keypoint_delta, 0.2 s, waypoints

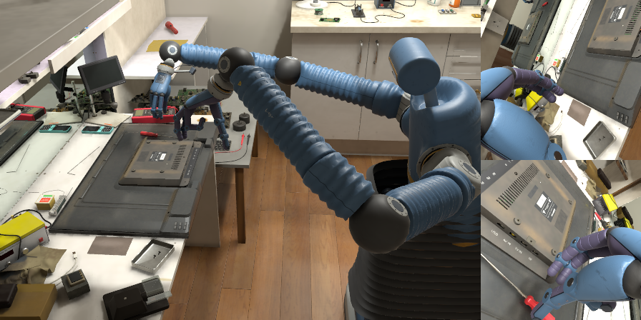R -327 814 1711, -14 99 4, -28 0 -96, 40, tips 15 14 144, 24 69 142, 6 68 142, -9 31 70. L -113 613 1113, -7 99 -16, 86 -2 -50, 116, tips 15 27 139, 24 -111 142, 6 -111 142, -9 -31 71. Camera 952, -1 52 85, 100 3 0

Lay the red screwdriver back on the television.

R528467517500501495502501504t500499500i500500500m500500500r500500500 L507499473501499500501500500t500500500i500500500m500500500r500500501
